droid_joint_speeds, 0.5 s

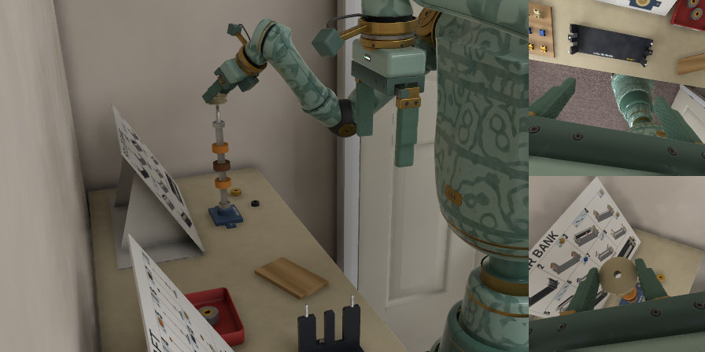R joints 38 26 -5 115 46 -142 -84, 529 -428 322, 52 -56 -64, -74 -68 0, 50. L joints 123 57 -94 108 156 -128 100, 420 278 419, 1 -1 -100, 1 -100 1, 110. Torso joints 367. Base. Camera 722 959 671, -20 -91 -37, -97 23 -4

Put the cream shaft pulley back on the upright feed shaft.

[-0.04, 0.04, -0.03, -0.01, -0.03, 0.08, 0.01, 0.62, 0.00, 0.00, 0.00, 0.00, 0.00, 0.00, 0.00, 0.00, 0.000, 0.000, 0.000, 0.000]
